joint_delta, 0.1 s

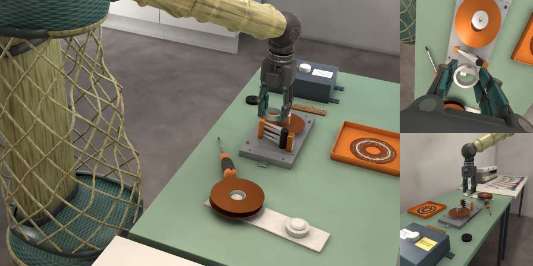R joints 96 33 62 93 -86 -66 150, 784 -120 965, 0 0 -100, 100 -3 0, 47. Torso joints 812. Camera 1088 -1362 1701, -32 78 -54, 92 40 3

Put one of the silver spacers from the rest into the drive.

R487450509482496505501491 T501
